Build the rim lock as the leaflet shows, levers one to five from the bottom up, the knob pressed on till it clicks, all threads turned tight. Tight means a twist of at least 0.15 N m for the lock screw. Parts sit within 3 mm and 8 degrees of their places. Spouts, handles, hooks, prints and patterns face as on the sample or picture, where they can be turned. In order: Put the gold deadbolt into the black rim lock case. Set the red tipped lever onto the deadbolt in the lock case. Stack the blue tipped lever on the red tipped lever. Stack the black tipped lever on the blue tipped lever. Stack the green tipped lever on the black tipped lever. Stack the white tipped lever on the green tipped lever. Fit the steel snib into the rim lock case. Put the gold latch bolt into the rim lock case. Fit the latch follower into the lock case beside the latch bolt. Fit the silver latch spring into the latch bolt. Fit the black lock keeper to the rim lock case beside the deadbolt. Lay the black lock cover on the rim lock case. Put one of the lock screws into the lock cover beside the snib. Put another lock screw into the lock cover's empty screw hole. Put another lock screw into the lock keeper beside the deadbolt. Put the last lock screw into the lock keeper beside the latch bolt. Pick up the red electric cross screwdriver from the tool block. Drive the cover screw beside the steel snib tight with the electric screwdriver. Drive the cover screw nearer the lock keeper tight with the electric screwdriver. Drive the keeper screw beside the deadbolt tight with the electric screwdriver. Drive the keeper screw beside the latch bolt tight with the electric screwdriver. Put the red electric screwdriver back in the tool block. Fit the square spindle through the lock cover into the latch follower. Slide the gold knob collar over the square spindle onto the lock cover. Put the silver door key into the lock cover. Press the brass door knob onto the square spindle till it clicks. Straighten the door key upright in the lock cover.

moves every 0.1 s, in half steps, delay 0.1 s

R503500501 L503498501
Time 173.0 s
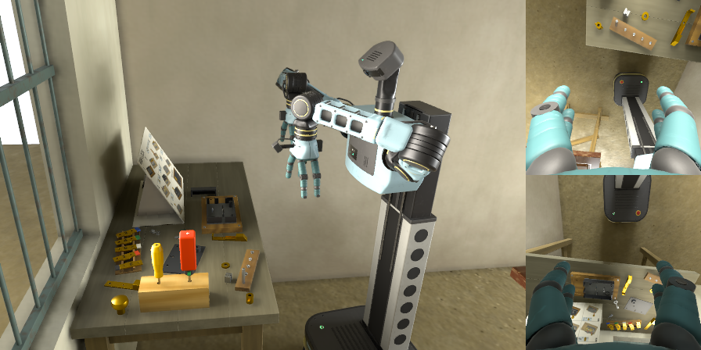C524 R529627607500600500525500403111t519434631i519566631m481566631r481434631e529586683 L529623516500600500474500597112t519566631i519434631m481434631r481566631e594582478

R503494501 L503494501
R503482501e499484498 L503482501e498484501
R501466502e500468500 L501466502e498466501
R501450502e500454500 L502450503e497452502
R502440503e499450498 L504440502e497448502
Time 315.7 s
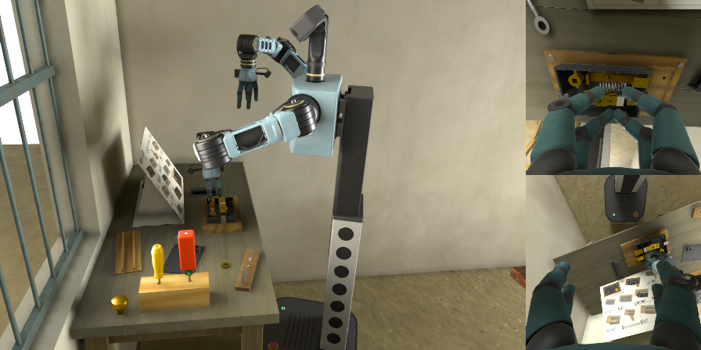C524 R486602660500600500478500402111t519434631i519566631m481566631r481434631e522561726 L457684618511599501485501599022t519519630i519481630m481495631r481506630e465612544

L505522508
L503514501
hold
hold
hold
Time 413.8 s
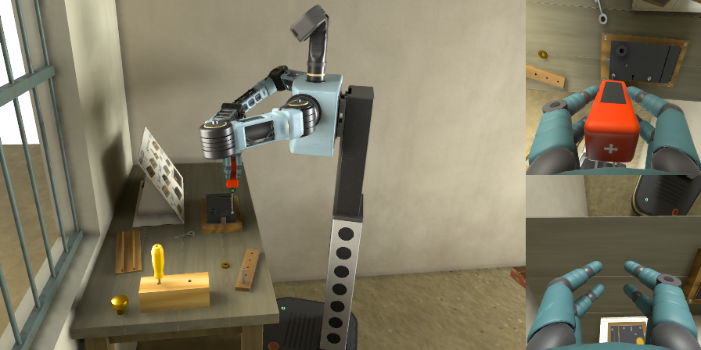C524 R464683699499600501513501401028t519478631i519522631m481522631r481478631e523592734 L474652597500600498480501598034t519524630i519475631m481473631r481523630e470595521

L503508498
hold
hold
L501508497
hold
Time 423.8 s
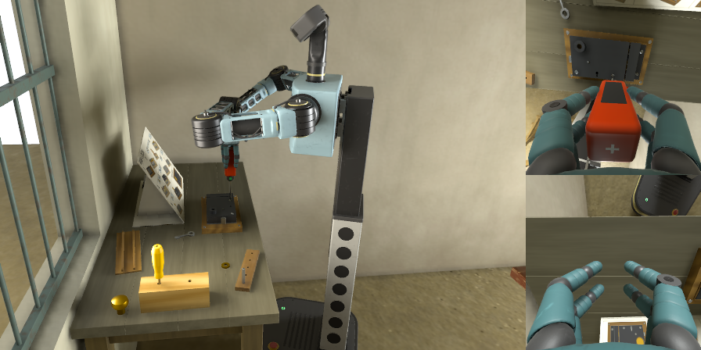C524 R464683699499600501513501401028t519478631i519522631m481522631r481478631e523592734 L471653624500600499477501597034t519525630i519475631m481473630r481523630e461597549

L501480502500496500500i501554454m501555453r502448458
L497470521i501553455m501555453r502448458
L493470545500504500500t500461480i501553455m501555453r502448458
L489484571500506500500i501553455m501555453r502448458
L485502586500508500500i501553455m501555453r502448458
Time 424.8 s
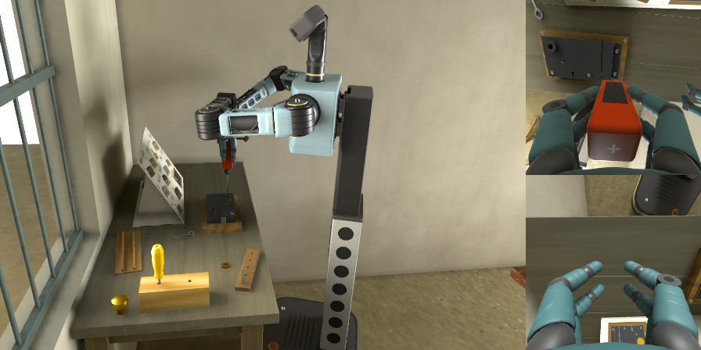C524 R464683699499600501513501401028t519478631i519522631m481522631r481478631e523592734 L467655644501600499480501598033t519525630i519476630m481474630r481523630e461598568

L502506499i502553455m502555453r502448458
Lt498461480i502553455m502555453r502448458
Li502553455m502555453r502448458
Li502553455m502555453r502448458
Li502553455m502555453r502448458
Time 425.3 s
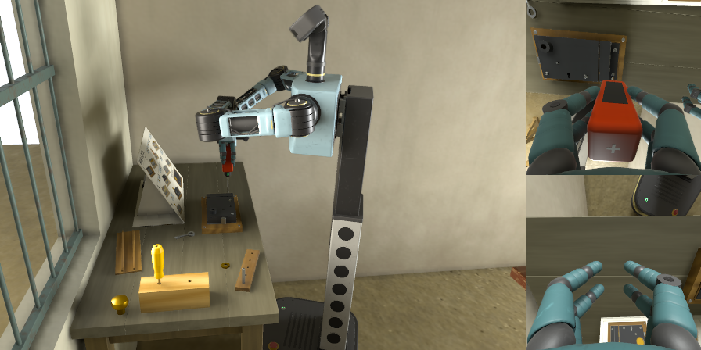C524 R464683699499600501513501401028t519478631i519522631m481522631r481478631e523592734 L467657644501600499480501598034t518525630i519476630m481474630r481523630e461599568

Li502553456m502555454r502448459
Li502553456m502555454r502448459
Lt500461480i502553455m502555453r502448458
Li502553455m502555453r502448458
Li502553455m502555453r502448458
Li502553455m502555453r502448458
Li502553455m502555453r502448458
L502496496i502553455m502555453r502448458
L501496494i502553455m502555453r502448458
Li502553455m502555453r502448458
Li502553455m502555453r502448458
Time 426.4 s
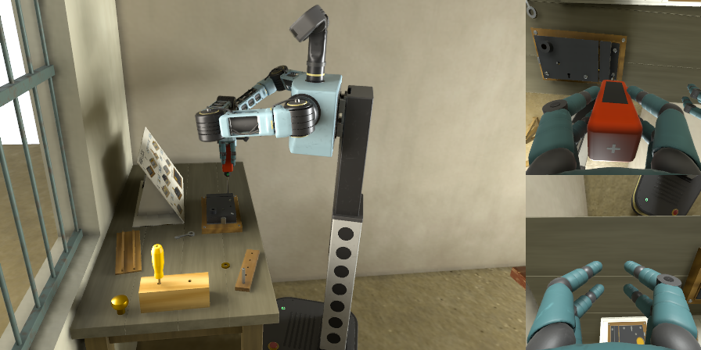C524 R464683699499600501513501401028t519478631i519522631m481522631r481478631e523592734 L466657644500600499480501598033t519525630i519476630m481474630r481523630e461599567

Li502553455m502555453r502448458
Lt498461480i502553456m502555453r502448458
Li502553456m502555453r502448458
L503500498501498502500i502553455m502555453r502448458
L505506497t499461480i502553455m502555453r502448458
L504512495502498503500i502553456m502555454r502448459
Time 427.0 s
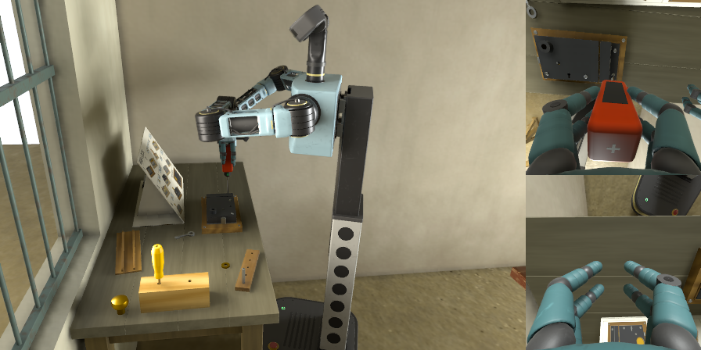C524 R464683699499600501513501401028t519478631i519522631m481522631r481478631e523592734 L467657644500600500480500598033t519525630i519476630m481474630r481523630e461599567

L502514496i502553456m502555453r502448458
L502514496i502553456m502555453r502448458
L502510496i502553456m502555454r502448459
L502512496i502553456m502555454r502448459
L501512497i502553456m502555453r502448458
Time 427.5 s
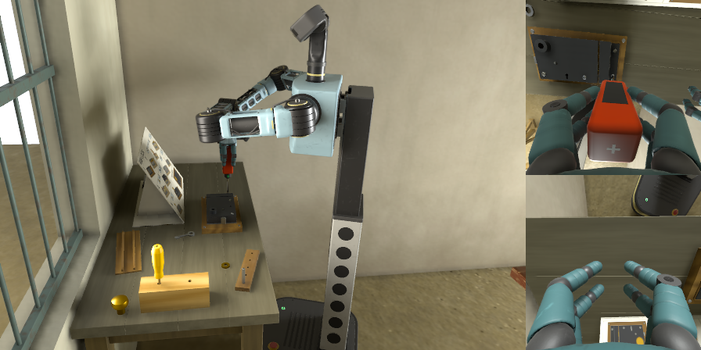C524 R465682699499600501513501401028t519478631i519522631m481522631r481478631e523592734 L467659643499600501479499598033t519525630i519476630m481474630r481523630e461600567

Li502553456m502555453r502448458
Li502553456m502555453r502448458
Li502553456m502555453r502448458
Li502553456m502555453r502448458
Li502553456m502555453r502448458
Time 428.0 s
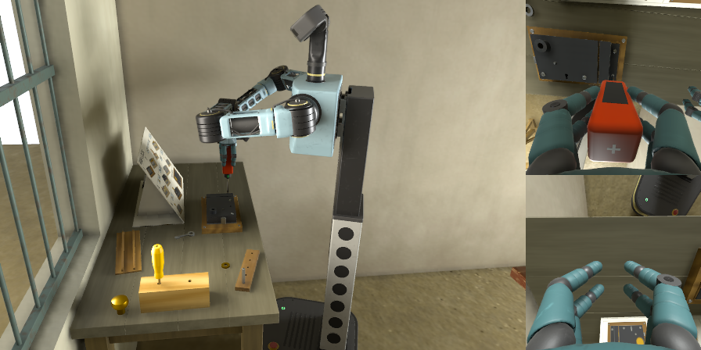C524 R464683699499600501513501401028t519478631i519522631m481522631r481478631e523592734 L467659644499600501479499598033t519525630i519476630m481474630r481523630e461600567

L501512497i502553456m502555453r502448458
Li502553456m502555453r502448458
Li502553456m502555453r502448458
L502510496i502553456m502555453r502448458
Li502553456m502555453r502448458
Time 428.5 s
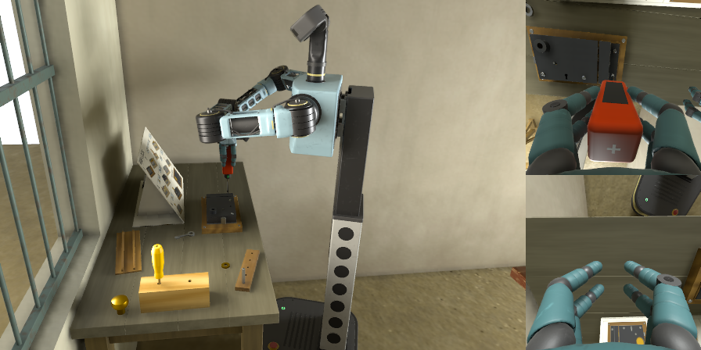C524 R464683699499600501513501401028t519478631i519522631m481522631r481478631e523592734 L467659644499600500479499598033t519525630i519476630m481474630r481523630e461600567

Li502553456m502555453r502448458
Li502553456m502555453r502448458
L501510497i502553456m502555453r502448458
Li502553456m502555453r502448458
Li502553456m502555453r502448458
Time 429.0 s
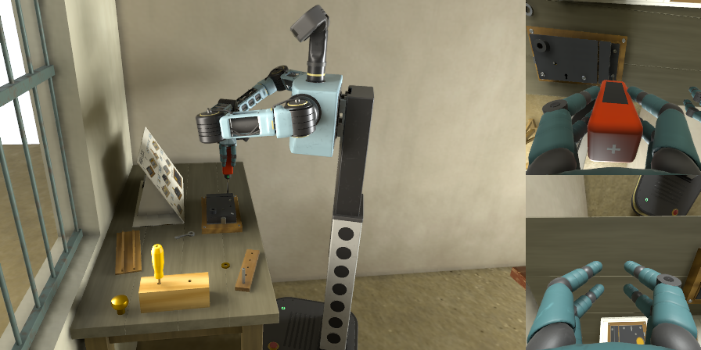C524 R464683699499600501513501401028t519478631i519522631m481522631r481478631e523592734 L467660644499600500479499598033t519525630i519476630m481474630r481523630e461600567

L502510496i502553456m502555453r502448458
Li502553456m502555453r502448458
Li502553456m502555453r502448458
L501510497i502553456m502555453r502448458
Li502553456m502555453r502448458
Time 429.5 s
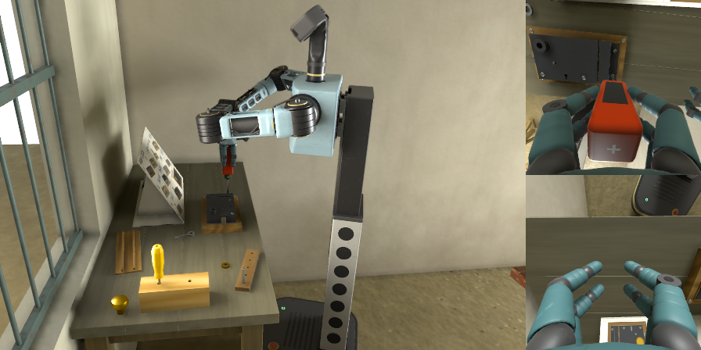C524 R464683699499600501513501401028t519478631i519522631m481522631r481478631e523592734 L467660644499600500479499598033t519525630i519476630m481474630r481523630e461600567

Li502553456m502555453r502448458
Li502553456m502555453r502448458
Li502553456m502555453r502448458
Li502553456m502555453r502448458
Li502553456m502555453r502448458
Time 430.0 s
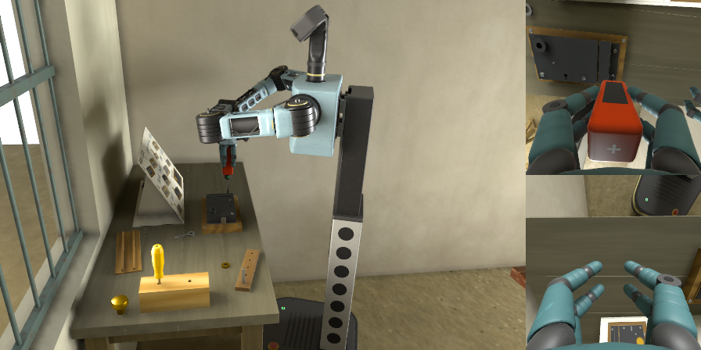C524 R464683699499600501513501401028t519478631i519522631m481522631r481478631e523592734 L467660644499600500479499598033t519525630i519476630m481474630r481523630e461600567

Li502553456m502555453r502448458
Li502553456m502555453r502448458
Li502553456m502555453r502448458
Li502553456m502555453r502448458
Li502553456m502555453r502448458
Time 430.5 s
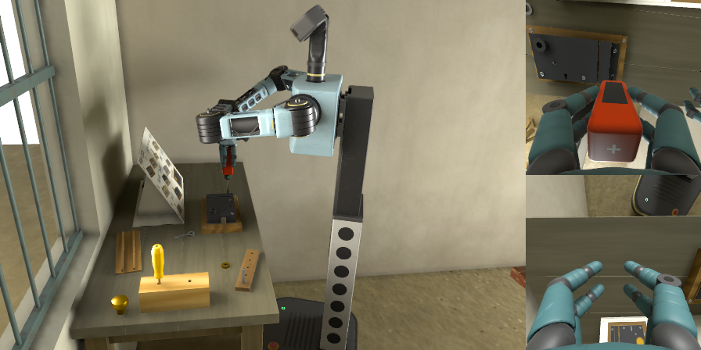C524 R464682699499600501513501401028t519478631i519522631m481522631r481478631e523592734 L467660644499600500478499598034t519525630i519475630m481474630r481524630e461600567

Li502553456m502555454r502447458
Li502553456m502555454r502447458
Li502553456m502555454r502447458
Li502553456m502555454r502447458
Li502553456m502555454r502447458
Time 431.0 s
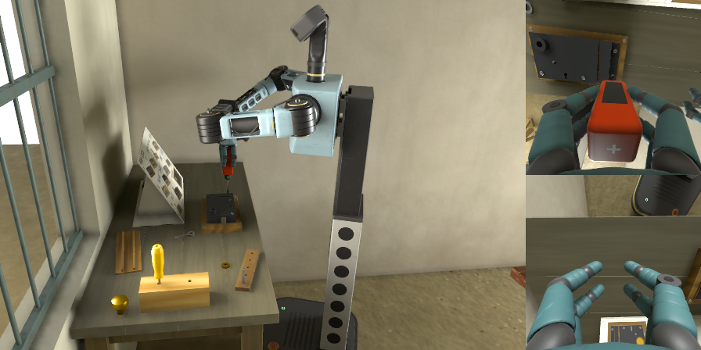C524 R464682699499600501513501401028t519478631i519522631m481522631r481478631e523592734 L467660644499600500478499597034t519525630i519475630m481474630r481524630e461600567

Li502553456m502555454r502448458
Li502553456m502555454r502448458
Li502553456m502555453r502448458
L502508496500500500500i502553456m502555453r502447458
L502504496500496500500i502553456m502555453r502448458
L502498496500494500500i502553456m502555453r502448458
L502490496500494500500i502553456m502555453r502448458
L492480495i502553456m502555453r502448458
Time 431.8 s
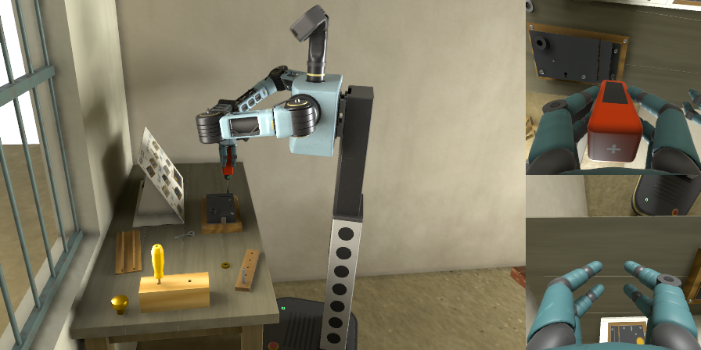C524 R464683699499600501513501401028t519478631i519522631m481522631r481478631e523592734 L467660644499600500475499597033t519525630i519476630m481474630r481523630e461600567

L477474494500500500500i502553456m502555453r502448458
L456472491500504500500i502553456m502555453r502448458
L437476488500506500500i502553456m502555453r502448458
L427480488501508502500i502553456m502555453r502448458
L432488487501508502500i502553456m502555453r502448458
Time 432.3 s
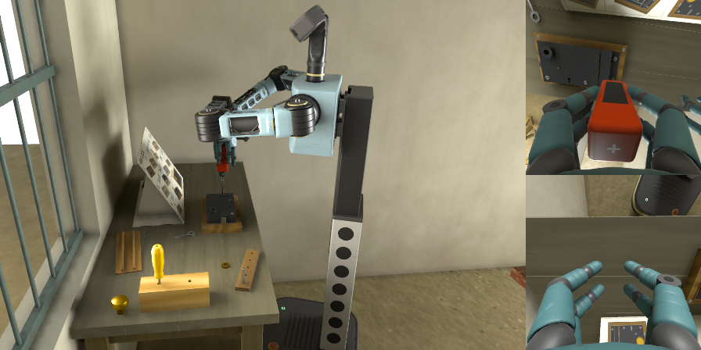C524 R464682699499600501513501401028t519478631i519522631m481522631r481478631e523592734 L458655642499600500476500597033t519525630i519476630m481474630r481523630e461597565

L450500489i502553456m502555453r502448458
L474508493i502553456m502555453r502448458
L492510495i502553456m502555453r502448458
L501506497i502553456m502555453r502448458
Li502553456m502555453r502448458
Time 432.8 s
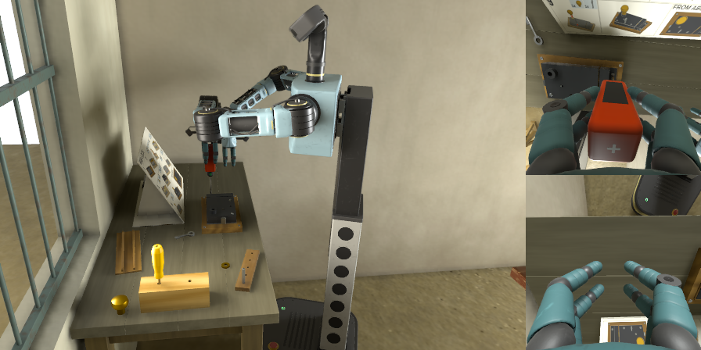C524 R464683699499600501513501401028t519478631i519522631m481522631r481478631e523592734 L449656641499600501479499598033t519525630i519476630m481474630r481523630e461598565

Li502553456m502555453r502448458
Li502553456m502555453r502448458
Li502553456m502555453r502448458
Li502553456m502555453r502448458
Li502553456m502555453r502448458
Li502553456m502555453r502448458
Li502553456m502555453r502448458
Li502553456m502555453r502448458
Li502553456m502555453r502448458
L501500497i502553457m502555453r502448458
L502506499502500499500i502553457m502555453r502448458
L502512499i502553457m502555453r502448458
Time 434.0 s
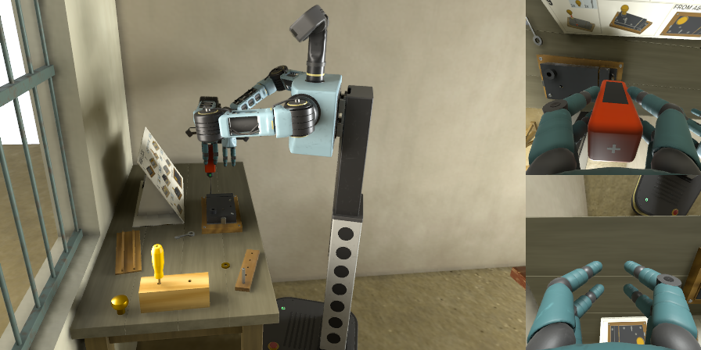C524 R464683699499600501513501401028t519478631i519522631m481522631r481478631e523592734 L449657641499600501479499598033t519525630i519476630m481474630r481523630e461598565

L503514498i502553457m502555453r502448458
L502512496i502553457m502555453r502448458
L502510496i502553457m502555453r502448458
L501512497i502553457m502555453r502448458
L501512497i502553457m502555453r502448458
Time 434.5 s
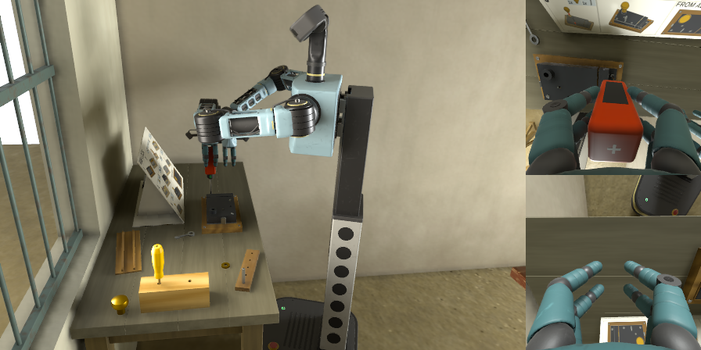C524 R465682699499600501513501401028t519478631i519522631m481522631r481478631e523592734 L449659641499600501479499598033t519525630i519476630m481474630r481523630e461599565

Li502553457m502555453r502448458
Li502553457m502554454r502448458
Li502553457m502554454r502448458
Li502553457m502554454r502448458
L502512496i502553457m502554454r502448458
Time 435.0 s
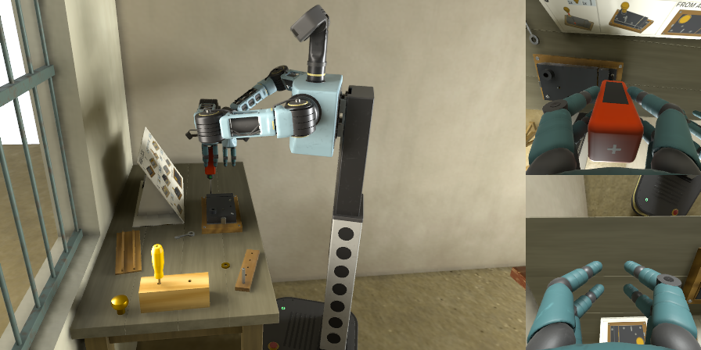C524 R464683699499600501513501401028t519478631i519522631m481522631r481478631e523592734 L449659641499600501479499598033t519525630i519476630m481474630r481523630e461599565

Li502553457m502554454r502448458
Li502553457m502554454r502448458
Li502553457m502554454r502448458
Li502553457m502554454r502448458
Li502553457m502554454r502448458
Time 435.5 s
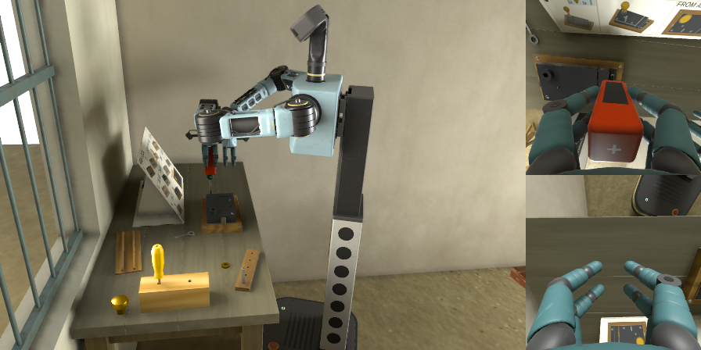C524 R464683699499600501513501401028t519478631i519522631m481522631r481478631e523592734 L449659641499600501479499598033t519525630i519476630m481474630r481523630e461599565

Li502553457m502554454r502448458
L501510497i502553457m502554454r502448458
Li502553457m502554454r502448458
L503510498i502553457m502554454r502448458
Li502553457m502554454r502448458
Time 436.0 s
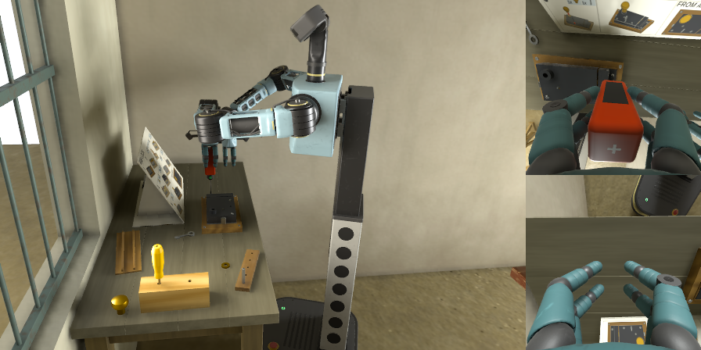C524 R464682699499600501513501401028t519478631i519522631m481522631r481478631e523592734 L449660641499600501479499598033t519525630i519476630m481474630r481523630e461599565

L502510496i502553457m502554454r502448458
Li502553457m502554454r502448458
L501510497i502553457m502554454r502448458
Li502553457m502554454r502448458
Li502553457m502554454r502448458
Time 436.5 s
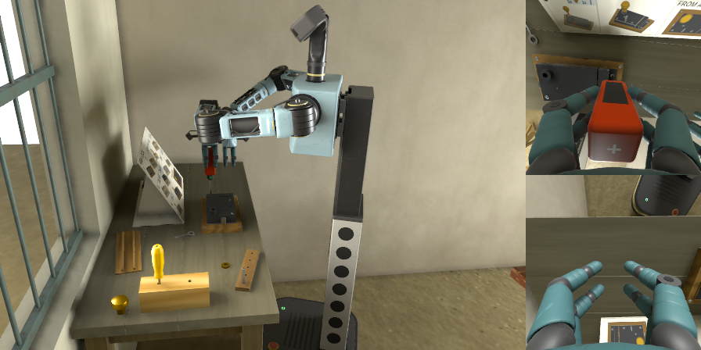C524 R464682699499600501513501401028t519478631i519522631m481522631r481478631e523592734 L449660641499600501479499598033t519525630i519476630m481474630r481523630e461599565

L502510496i502553457m502554454r502448458
Li502553457m502554454r502448458
L502508496500500500500i502553457m502554454r502448458
Li502553457m502554454r502448458
Li502553457m502554454r502448458
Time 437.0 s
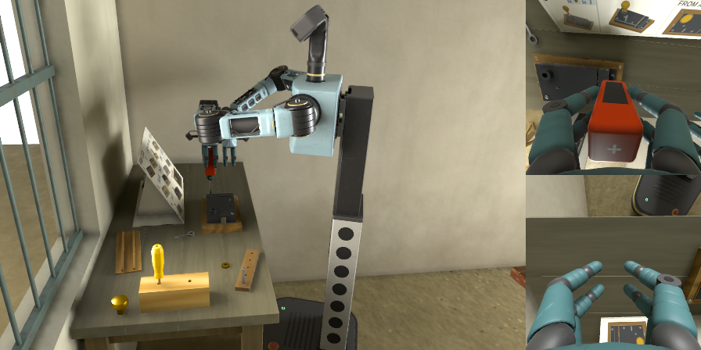C524 R464682699499600501513501401028t519478631i519522631m481522631r481478631e523592734 L449660641499600501478499598033t519525630i519476630m481474630r481523630e461599565

Li502553457m502554454r502448458
Li502553457m502554454r502448458
Li502553457m502554454r502447458
Li502553457m502554454r502447458
Li502553457m502554454r502447458
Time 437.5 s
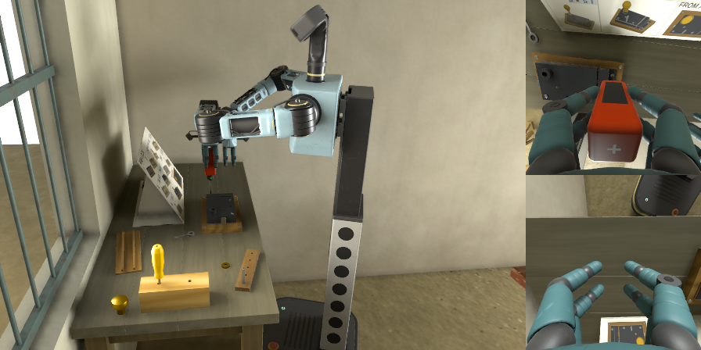C524 R464682699499600501513501401028t519478631i519522631m481522631r481478631e523592734 L449660641499600501477499597034t519525630i519476630m481474630r481524630e461600565

Li502553457m502554454r502447458
Li502553457m502554454r502447458
Li502553457m502554454r502447458
Li502553457m502554454r502448458
Li502553457m502554454r502448458
Li502553457m502554454r502448458
Li502553457m502554454r502448458
Li502553457m502554454r502448458
L502506496500500500500i502553457m502554454r502448458
L502504496500494500500i502553457m502554454r502448458
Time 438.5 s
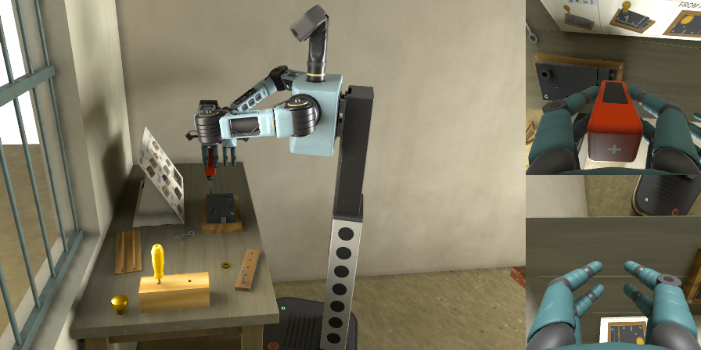C524 R464682699499600501513501401028t519478631i519522631m481522631r481478631e523592734 L449660641499600501477499597033t519525630i519476630m481474630r481523630e461600565

L502494496500492500500i502553457m502554454r502448458
L502482496500494500500i502553457m502554454r502448458
L502460496i502553457m502554454r502448458
L503434493i502553457m502554454r502448458
L504430469i502553457m502554454r503448458
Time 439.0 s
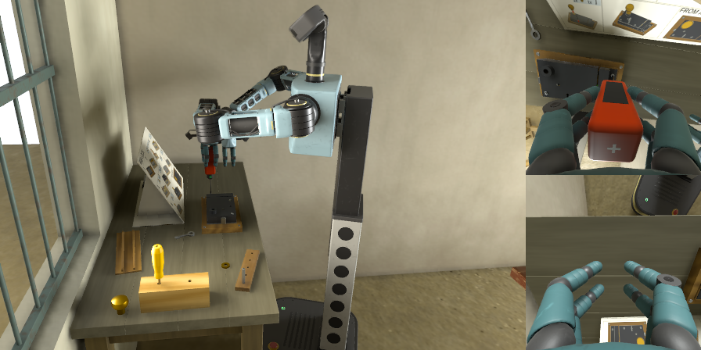C524 R464683699499600501513501401028t519478631i519522631m481522631r481478631e523592734 L449656641499600501473499596033t519525630i519476630m481474630r481523630e460597564

L505444430i502553457m502554454r503448458
L502466394i502552457m502554454r503448458
L501482373i502552457m502554454r503448458
L501490363i502552457m502554454r503448458
L503494362499502498500i502552457m502554454r503448458
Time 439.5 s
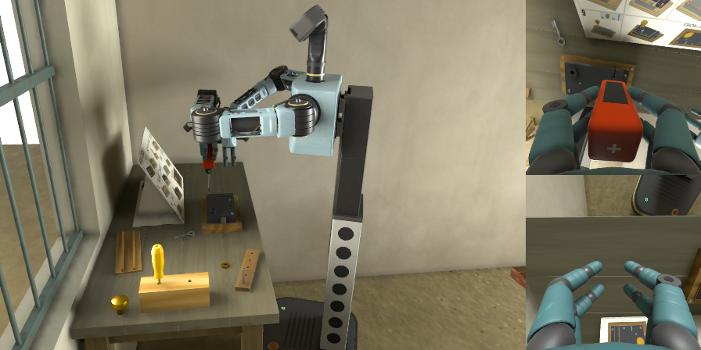C524 R464683699499600501513501401028t519478631i519522631m481522631r481478631e523592734 L449647623499600501473498596033t519525630i519476630m481474630r481523630e461594543

L504496364i503552457m502554454r503448458e540490378
L505496365i503552457m502554454r503448458
L503494365i503552457m502554454r503448458
L503494365i503552457m502554454r503448458
L503494365i503552457m502554453r503448457
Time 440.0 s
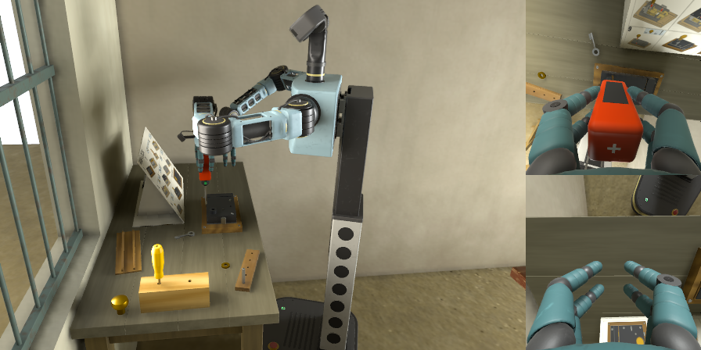C524 R464683699499600501513501401028t519478631i519522631m481522631r481478631e523592734 L450646593499600502474498597033t519525630i519476630m481474630r481523630e474592516

L504496364i503552457m502554453r503448457
L504496364499502498500i503552457m502554453r503448457
L504496364i503552458m502554454r503448458
L505494365i503552458m502554454r503448458
L504494366i503553457m502554453r503448457
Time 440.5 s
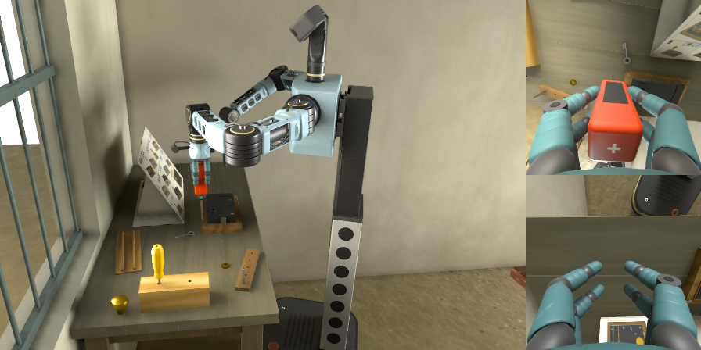C524 R464682699499600501513501401028t519478631i519522631m481522631r481478631e523592734 L450645563500600502475498597033t519525630i519476630m481474630r481523630e495591497

L503494365i503553457m502554453r503448457
L503494365i503552457m502554453r503448457
L505494365498502501500i503552457m502554453r503448457
L505494365i503552457m502554453r503448457
L504494366i503552458m502554454r503448458e566498488
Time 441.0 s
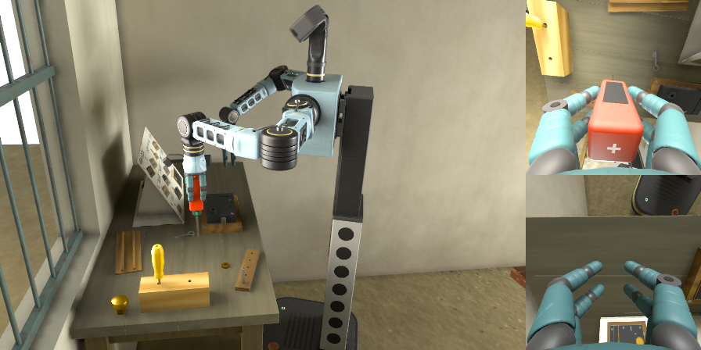C524 R464682699499600501513501401028t519478631i519522631m481522631r481478631e523592734 L450645533499600502475498597033t519525630i519476630m481474630r481523630e517588490

L504494366i503552458m502554454r503448458e554504491
L505494368i503552457m502554453r503448457
L504494371i503553457m502554453r503448457
L503496381497502499500i503552457m502554453r503448457
L503502398i503552457m502554453r503448457
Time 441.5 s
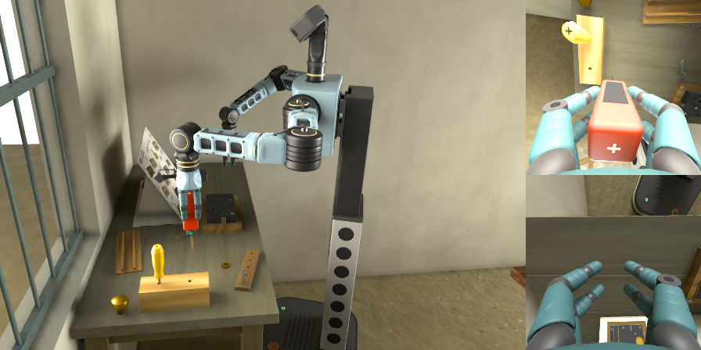C524 R464682699499600501513501401028t519478631i519522631m481522631r481478631e523592734 L451644504499600502476498597033t519525630i519476630m481474630r481523630e527588489

L504508426i503552458m502554454r503448458
L504516459i503552458m502554454r503448458
L504516483i503552457m502554453r503448457
Li503552457m502554453r503448457
Li503552457m502554453r503448457
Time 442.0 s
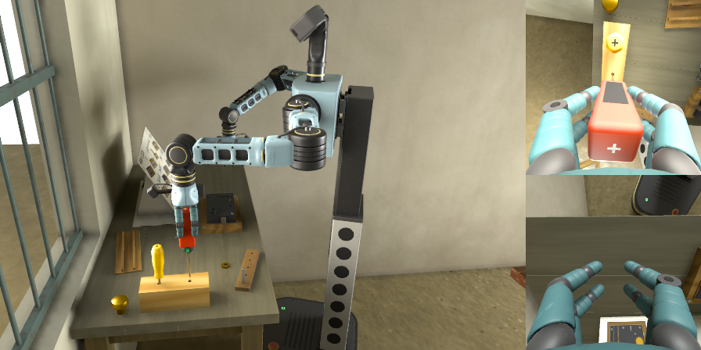C524 R464682699499600501513501401028t519478631i519522631m481522631r481478631e523592734 L451647491500600501477499597033t519525630i519476630m481474630r481523630e528587489

Li503552458m502554454r503448458
Li503552458m502554454r503448458
Li503552457m502554453r503448457
Li503552457m502554453r503448457
Li503552457m502554453r503448457
Li503552458m502554454r503448458
Li503552458m502554454r503448458
Li503552457m502554453r503448457
Li503552457m503554453r503448457
Li503552457m503554453r503448457
Li503552458m503554454r503448458
L503496505i503552458m503554454r503448458
L503494508i503552457m503554453r503448457
Li503552457m503554453r503448457
Li503552457m503554453r503448457
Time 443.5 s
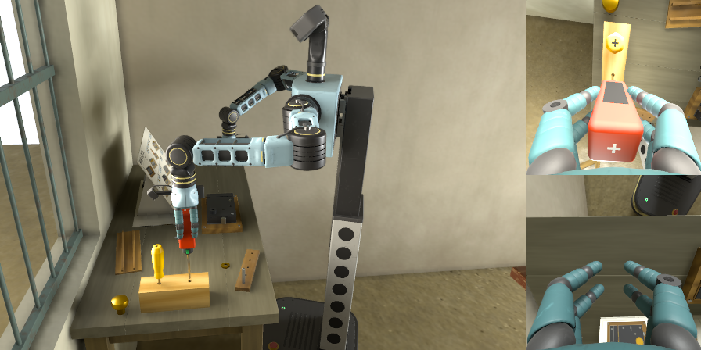C524 R464682699499600501513501401028t519478631i519522631m481522631r481478631e523592734 L451647491500600501477499597033t519525630i519476630m481474630r481523630e528587489

L504496502i503552458m503554454r503448458
Li503552458m503554454r503448458
Li503552457m503554453r503448457
L503500501500498500500i503552457m503554453r503448457
L503504501501498502500i503552457m503554453r503448457
L503510501i503552458m503554454r503448458
L503512501499498503500i503552458m503554454r503448458
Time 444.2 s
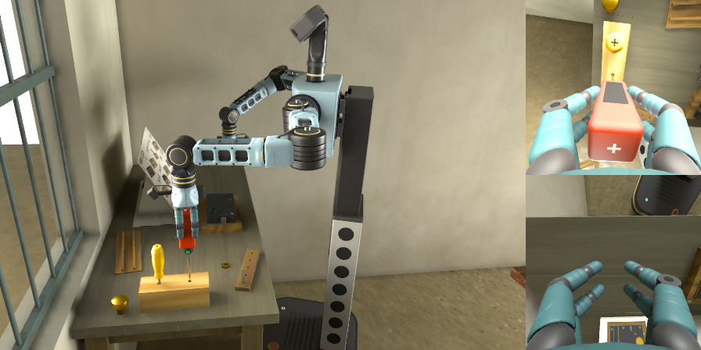C524 R464682699499600501513501401028t519478631i519522631m481522631r481478631e523592734 L451648491499600501476499597033t519525630i519476630m481474630r481523630e528587489

L503512501i503552457m503554453r503448457
L504512502i503552457m503554453r503448457
L504506502500500500500i503552457m503554453r503448457
L504502502i503552458m503554454r503448458
Li503552458m503554454r503448458
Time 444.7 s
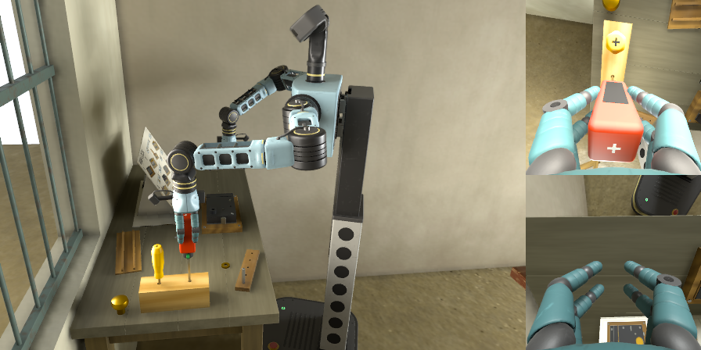C524 R464682699499600501513501401028t519478631i519522631m481522631r481478631e523592734 L451651491499600501475499597033t519525630i519476630m481474630r481523630e528587489

Li503552457m503554453r503448457
Li503552457m503554453r503448457
Li503552458m503554454r503448458
Li503552458m503554454r503448458
Li503552457m503554453r503448457
L503502501i503552457m503554453r503448457
L504512502i503552458m503554454r503448458
L504526502i503552458m503554454r503448458
L502538503i503552457m503554453r503448457
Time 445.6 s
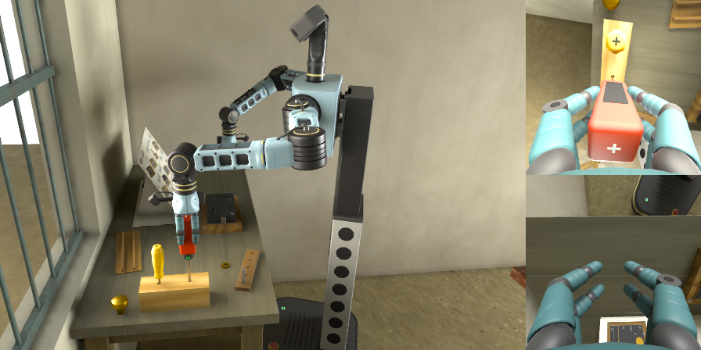C524 R464682699499600501513501401028t519478631i519522631m481522631r481478631e523592734 L451653491499600501475499597033t519525630i519476630m481474630r481523630e528587489

L503546501i503552457m503554453r503448457
L503546501i503552457m503554453r503448457
L503540501i503552458m503554454r503448458
L504530502t499464482i502550463m502552460r502451463
L504518502t499482495i502527489m502529488r502473489
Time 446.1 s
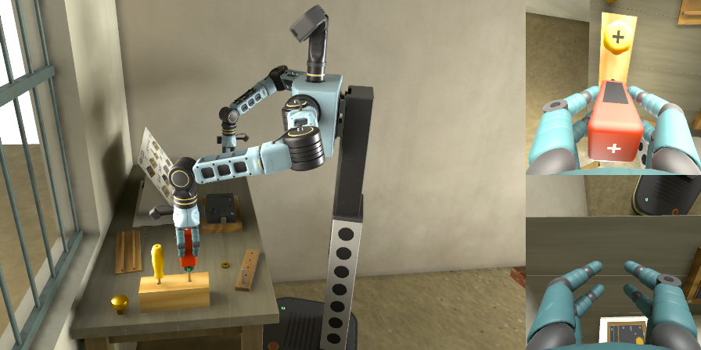C524 R464682699499600501513501401028t519478631i519522631m481522631r481478631e523592734 L451664491499600501475499597033t519525630i519476630m481474630r481523630e525587489

Lt500501500i500499500m500499500r500501500
Lt500502500i500498500m500498500r500502500
Lt500504500i500496500m500496500r500504500
Lt500507500i500492500m500493500r500509500
L501498502t500508500i500491500m500492500r500510500
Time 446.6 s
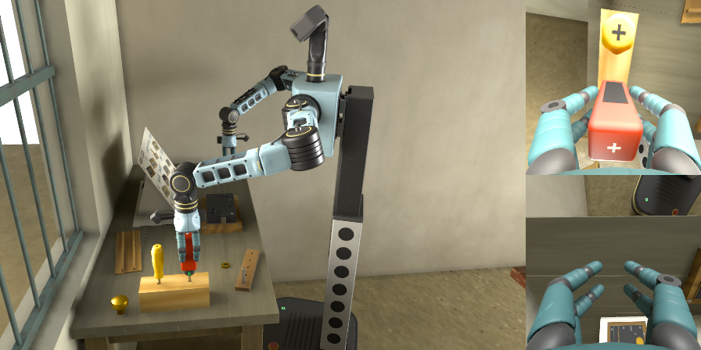C524 R464682699499600501513501401028t519478631i519522631m481522631r481478631e523592734 L451665491499600501475499597042t519530631i519472631m481469630r481527631e525587489

Lt500505500i500494500m500496500r500507500
Lt500501500r500503500
hold
Le499508498
L503492501
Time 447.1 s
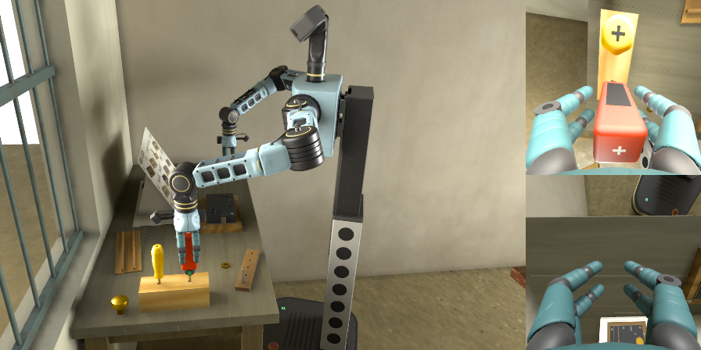C524 R464682699499600501513501401028t519478631i519522631m481522631r481478631e523592734 L451665491499600501475499597054t519535631i519465631m481464630r481535631e525588489

L503482501
L503460501
L502438503
L504416509500502500500
L508400519499504498500
